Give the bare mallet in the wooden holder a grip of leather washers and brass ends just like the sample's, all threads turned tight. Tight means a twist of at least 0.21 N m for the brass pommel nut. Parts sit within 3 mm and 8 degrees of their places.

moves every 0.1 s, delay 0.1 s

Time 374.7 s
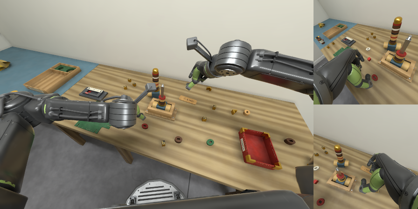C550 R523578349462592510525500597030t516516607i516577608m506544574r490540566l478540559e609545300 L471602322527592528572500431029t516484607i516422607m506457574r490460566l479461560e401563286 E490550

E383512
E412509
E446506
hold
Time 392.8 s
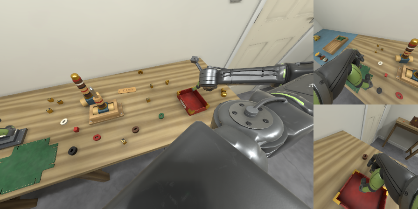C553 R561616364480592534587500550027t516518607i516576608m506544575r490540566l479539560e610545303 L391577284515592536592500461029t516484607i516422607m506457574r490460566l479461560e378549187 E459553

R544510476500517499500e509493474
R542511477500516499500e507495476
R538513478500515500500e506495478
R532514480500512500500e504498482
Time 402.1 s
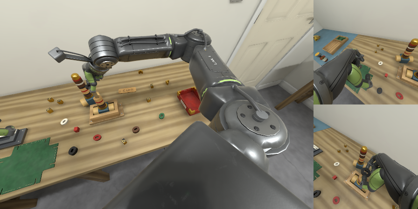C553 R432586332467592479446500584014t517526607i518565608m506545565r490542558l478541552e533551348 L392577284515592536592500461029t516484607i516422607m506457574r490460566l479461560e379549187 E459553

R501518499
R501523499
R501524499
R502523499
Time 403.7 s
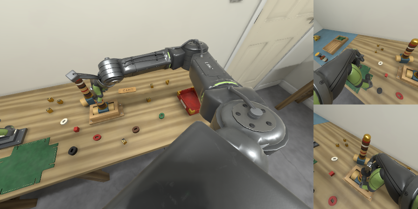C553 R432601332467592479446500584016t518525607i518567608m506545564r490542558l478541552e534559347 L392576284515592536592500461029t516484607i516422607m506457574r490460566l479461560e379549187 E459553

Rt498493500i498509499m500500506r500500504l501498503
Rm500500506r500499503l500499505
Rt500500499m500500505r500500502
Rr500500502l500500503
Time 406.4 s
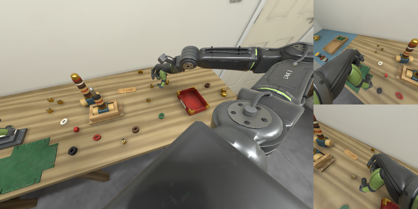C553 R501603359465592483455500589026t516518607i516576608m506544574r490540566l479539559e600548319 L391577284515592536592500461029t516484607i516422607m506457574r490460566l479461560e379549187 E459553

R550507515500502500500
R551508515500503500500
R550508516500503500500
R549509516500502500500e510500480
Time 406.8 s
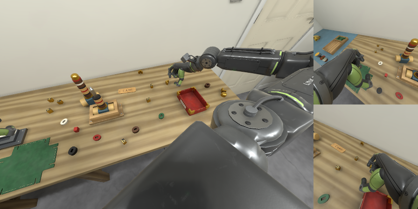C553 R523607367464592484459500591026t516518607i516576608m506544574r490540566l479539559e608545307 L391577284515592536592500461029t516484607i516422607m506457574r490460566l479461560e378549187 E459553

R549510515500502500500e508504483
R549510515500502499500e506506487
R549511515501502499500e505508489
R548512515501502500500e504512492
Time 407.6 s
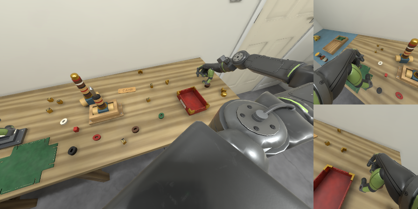C553 R566618381463592486465500594026t516518607i516576608m506544574r490540566l479539559e613551297 L391576284515592536592500461029t516484607i516422607m506457574r490460566l479461560e378549187 E459553

R529517509501501499500
R520515506
R513512504
R508508502500501500500
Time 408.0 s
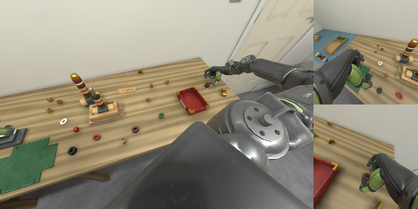C553 R579626386463592487467500594026t516518607i516576608m506544574r490540566l479539559e611556300 L391576284515592536592500461029t516484607i516422607m506457574r490460566l479461560e378549187 E459553

R504504501
R501501500
hold
hold
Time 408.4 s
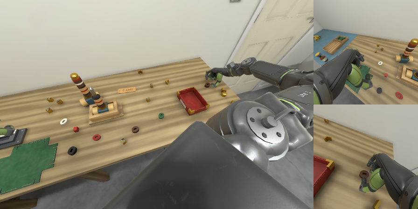C553 R582628387463592487468500595026t516518607i516576608m506544574r490540566l479539559e610557301 L391576284515592536592500461029t516484607i516422607m506457574r490460566l479461560e378549187 E459553

hold
hold
R499499499
R498499499
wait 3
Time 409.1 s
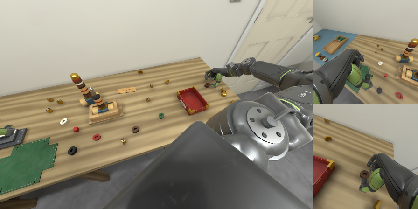C553 R582629387463592487468500595026t516518607i516576608m506544574r490540566l479539559e610557301 L391576284515592536592500461029t516484607i516422607m506457574r490460566l479461560e378549187 E459553

R500502499
R499507499
R499510500
R499510500
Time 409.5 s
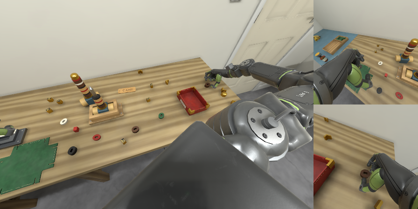C553 R581631387463592487468500595026t516518607i516576608m506544574r490540566l479539559e610558302 L391576284515592536592500461029t516484607i516422607m506457574r490460566l479461560e378549187 E459553

R500508499
R500505499
hold
hold
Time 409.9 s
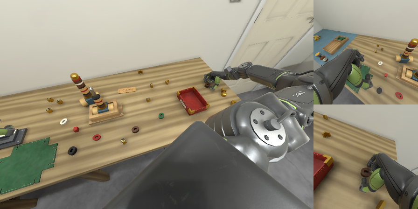C553 R582635387463592487468500595026t516518607i516576608m506544574r490540566l479539559e609559303 L391576284515592536592500461029t516484607i516422607m506457574r490460566l479461560e378549187 E459553

hold
Rt501505500i500495500
hold
Ri501495500
Ri501495500
Ri501495500
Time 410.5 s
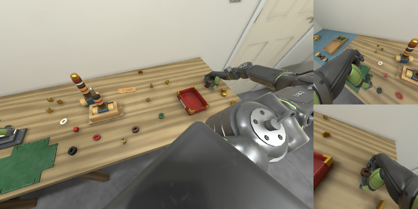C553 R582635387463592487468500595019t517523607i517571608m506544574r490540566l479539559e609559303 L391576284515592536592500461029t516484607i516422607m506457574r490460566l479461560e378549187 E459553

Rt500502500i500495500
Rt500503500i500495500
Ri500499500
Rt500502499i500497499r500500499
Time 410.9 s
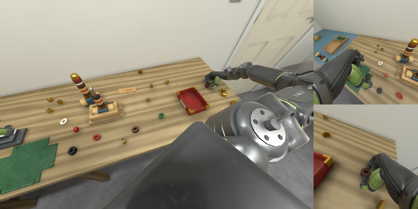C553 R582634387463592487468500595015t517525607i517565608m506544574r490540566l479539559e609559303 L391576284515592536592500461029t516484607i516422607m506457574r490460566l479461560e378549187 E459553

Rt500505498i501495497m500500497r500500497l500500498
Rt501507497i502492496
R499499499m500500497r500500497l501500497
Rt501507497i502491496m500500497r500500497
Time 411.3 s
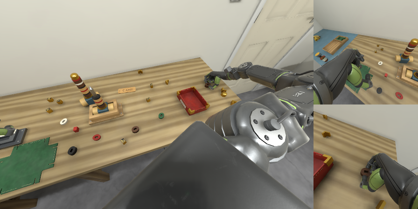C553 R582635387463592487468500595013t517526606i518565608m506544571r490540564l479539558e609559303 L391576284515592536592500461029t516484607i516422607m506457574r490460566l479461560e378549187 E459553

Rm500500497r500500497l501501497
R499495499m500500497r500500497
R497490499
R491483497m500500497r500501497l500500498
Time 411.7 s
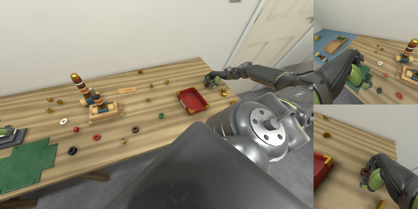C553 R581634387463592487468500595013t518527606i519565608m506544567r490540560l479540554e610559303 L391576284515592536592500461029t516484607i516422607m506457574r490460566l479461560e378549187 E459553

R483475495500501500500
R473470492m500500497r500501498l500500498
R464468490500502500500
R459470488t499506497m500501498r499501499l500501499
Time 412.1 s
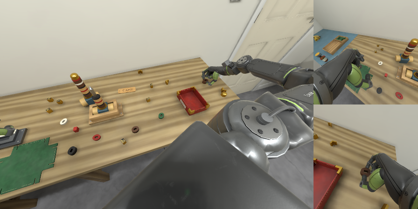C553 R572623384463592488469500595012t518527607i519565608m506544564r490541557l479540552e612554299 L391576284515592536592500461029t516484607i516422607m506457574r490460566l479461560e378549187 E459553

R455474487500502500500
R453476487
R452478486499502501500r500501499l500501499
R452480485499502501500
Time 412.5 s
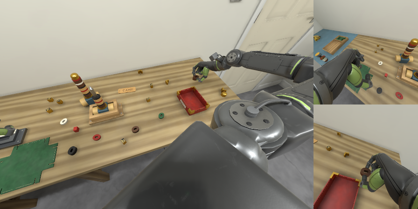C553 R553611379463592489471500596013t518527607i519565608m506545563r490542557l478541551e612544298 L391576284515592536592500461029t516484607i516422607m506457574r490460566l479461560e378549187 E459553

R451481485500502500500e495491510
R451481484500502500500e496499510
R451481484500502501500
R452484483499503501500
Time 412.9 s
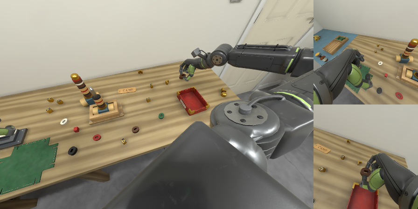C553 R532604372463592490474500597013t517527607i519565608m506545563r490543556l478542551e610539302 L391576284515592536592500461029t516484607i516422607m506457574r490460566l479461560e378549187 E459553

R452483482
R452484482500502500500
R452484481500502500500
R452485480500502500500
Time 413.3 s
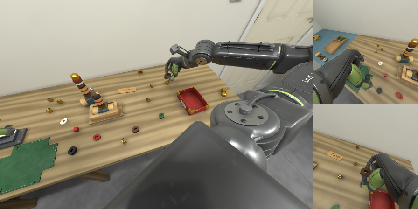C553 R511597364462592491477500597013t517527607i519565608m506545563r490543556l478542551e605543311 L391576284515592536592500461029t516484607i516422607m506457574r490460566l479461560e378549187 E459553

R452485480500502500500
R452486479500502500500
R452486479500502500500e457514540
R452487478500502500500e451511538
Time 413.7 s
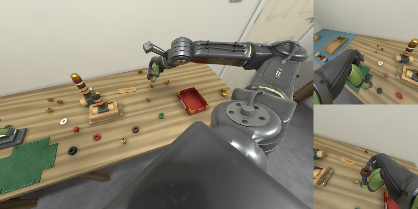C553 R490591355462592492480500598013t517527607i519565608m506545563r490543556l478542551e592550327 L391576284515592536592500461029t516484607i516422607m506457574r490460566l479461560e379549187 E459553

R453487478e444508534
R453488477500502500500e439507530
R453488477500502500500e436504525
R454489477500501500500
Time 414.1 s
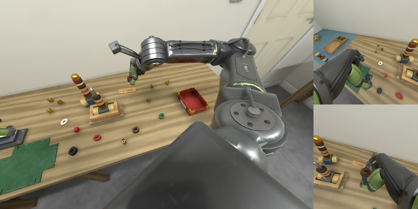C553 R469586346461592493484500599013t517527607i519565608m506545563r490543556l478542551e568555342 L391577284515592536592500461029t516484607i516422607m506457574r490460566l479461560e379550187 E459553

R455490478500501500500
R459491481500502500500
R465493484
R472495488
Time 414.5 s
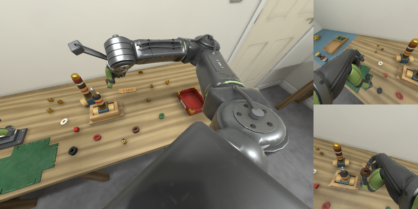C553 R450582337461592494486500599013t517527607i519565608m506545563r490543556l478542551e542555348 L391577284515592536592500461029t516484607i516422607m506457574r490460566l479461560e379549187 E459553

R479497491e475495499
R487498494e482497498
R492498497e488499498
R496499499
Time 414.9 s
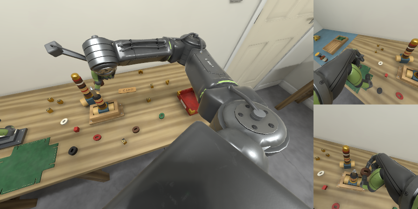C553 R442581334462592494486500599013t517527607i519565608m506545563r490543556l478542551e529554347 L392577284515592536592500461029t516484607i516422607m506457574r490460566l479461560e379549187 E459553

hold
hold
R502499499500501500500
hold
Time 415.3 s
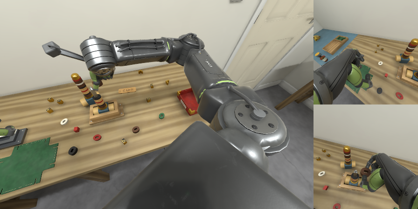C553 R441581333461592494486500599013t517527607i519565608m506545563r490543556l478542551e528554347 L392577284515592536592500461029t516484607i516422607m506457574r490460566l479461560e379549187 E459553

hold
R495499499
R488499498
R484499497t501506497r500501500
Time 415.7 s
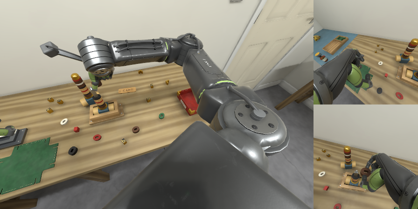C553 R439581333461592494487500599013t517527607i519565608m506545563r490543556l478542551e527554347 L391577284515592536592500461029t516484607i516422607m506457574r490460566l479461560e379549187 E459553

R483499497
R488500498
R493502499501501500500
R498505499
